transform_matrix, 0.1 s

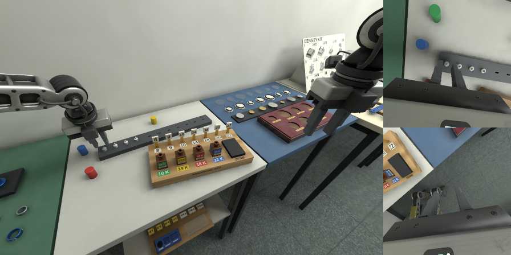R 400 -322 1002, 0 0 -100, 0 -100 0, 40. L 507 285 877, 21 9 -97, 41 -91 0, 21. Base. Camera 126 -3 1240, 78 -3 -63, -4 -100 0
right matrix: 1.000 0.003 0.001 0.400 0.003 -1.000 -0.003 -0.322 0.001 0.003 -1.000 1.002; gripper: 0.040
left matrix: 0.889 0.408 0.210 0.507 0.397 -0.913 0.091 0.285 0.229 0.003 -0.973 0.877; gripper: 0.021
base: 0.000 0.000 0.000

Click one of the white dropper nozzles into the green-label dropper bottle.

left matrix: 0.889 0.408 0.211 0.507 0.397 -0.913 0.091 0.285 0.230 0.003 -0.973 0.874
